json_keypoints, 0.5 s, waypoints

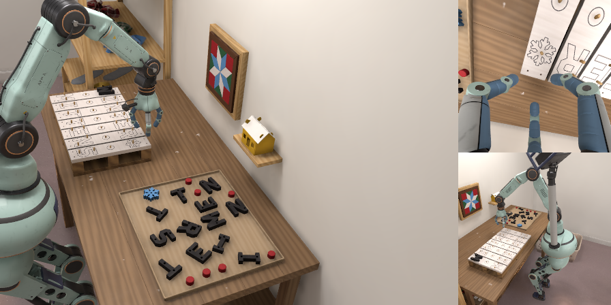R 422 124 138, 0 1 -100, 23 97 1, 61, tips 0 -39 147, 33 19 147, -33 19 147. Base. Camera -41 -1250 1077, 42 70 -58, 88 -46 9
{"arm": {"points": [421.7, 123.0, 257.7, 412.5, 84.4, 137.4, 430.8, 163.3, 138.0], "thumb": [0.0, -38.6, 146.9], "index": [33.4, 19.1, 147.0], "middle": [-33.3, 19.1, 146.8]}, "base": [0.0, 0.0, 0.000]}

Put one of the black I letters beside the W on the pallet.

{"arm": {"points": [451.6, -77.5, 239.9, 450.4, -118.0, 119.8, 453.1, -36.5, 120.0], "thumb": [0.0, -39.5, 146.9], "index": [33.5, 19.2, 147.0], "middle": [-33.3, 19.2, 146.7]}}
